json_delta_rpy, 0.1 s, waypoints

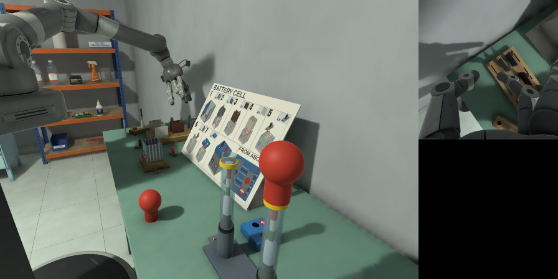R 747 -40 158, 16 -48 -86, -92 -38 4, 38, tips 0 -31 176, 30 125 157, 0 29 178, -30 125 157. Base. Camera -170 -787 400, 77 52 -37, 56 -83 1

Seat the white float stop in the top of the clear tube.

{"arm": {"position": {"x": 36.3, "y": 34.9, "z": -45.0}, "rotation": {"roll": 0.5, "pitch": -0.4, "yaw": 1.2}, "grip": 0.24, "thumb": {"thumb_x": 0.0, "thumb_y": -0.1, "thumb_z": -0.1}, "index": {"index_x": 0.0, "index_y": -0.1, "index_z": 0.1}, "middle": {"middle_x": 0.0, "middle_y": 0.1, "middle_z": -0.1}, "ring": {"ring_x": 0.0, "ring_y": -0.4, "ring_z": 0.8}}, "base": {"forward": 0.1, "left": 0.0, "turn_left": 0.0}}
